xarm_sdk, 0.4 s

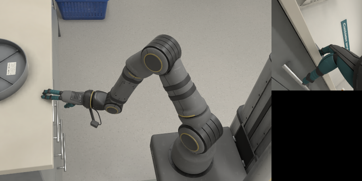R 491 -259 254, 66 -39 -64, 69 -3 73, 81, tips 13 -10 103, 18 89 104, 3 86 106. Camera 373 491 1252, -14 -60 -79, -99 15 5
arm.set_servo_cartesian([491.0, -259.5, 253.9, 131.4, 14.4, 71.9])
arm.set_gripper_position(850)
arm.move_thumb(12.7, -10.5, 103.2)
arm.move_index(17.8, 89.1, 104.1)
arm.move_middle(2.7, 86.3, 106.2)

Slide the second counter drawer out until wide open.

arm.set_servo_cartesian([417.9, -276.1, 243.5, 135.3, 12.3, 74.0])
arm.set_gripper_position(634)
arm.move_thumb(12.6, -10.3, 103.3)
arm.move_index(17.3, 62.7, 108.9)
arm.move_middle(3.7, 64.0, 105.5)
